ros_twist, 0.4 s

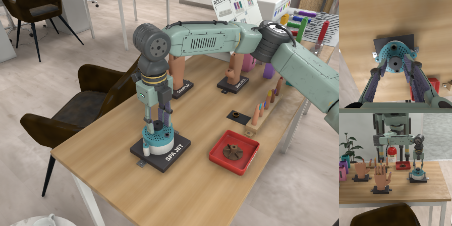R 735 57 106, 0 0 -100, -33 -94 0, 42. Base. Camera 462 513 579, 35 -69 -64, -90 -44 -3

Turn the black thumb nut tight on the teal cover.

twist: {linear: {x: 0.000, y: 0.000, z: 0.000}, angular: {x: 0.00, y: 0.00, z: 0.48}}
gripper: {position: 0.002}
cmd_vel: {linear: {x: 0.000, y: 0.000}, angular: {z: 0.000}}
